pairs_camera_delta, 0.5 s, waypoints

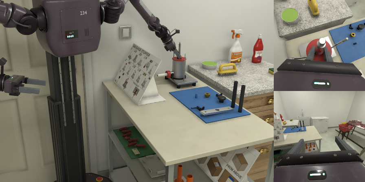R -387 -17 1288, 99 11 10, 7 28 -96, 110. L 285 -236 2181, 60 75 29, -5 39 -92, 29. Base. Camera 821, 0 -92 -39

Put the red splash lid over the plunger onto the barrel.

R: position x=+0 y=+0 z=+0 rotation rx=+0.1 ry=+0.0 rz=+0.0 | L: rotation rx=+0.0 ry=-0.1 rz=+0.0 grip=+16 | base forward=+0 left=+0 turn_left=+0.0
